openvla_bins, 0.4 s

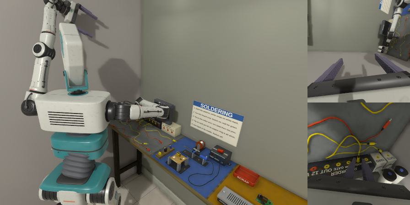R -82 140 1509, 12 57 81, -60 -61 52, 24. L -416 -518 1080, 65 24 72, -15 97 -19, 128. Base. Camera 1516, 4 -94 -34

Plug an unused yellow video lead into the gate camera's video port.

122 109 113 129 154 211 47 128 128 128 128 128 128 255 128 128 128
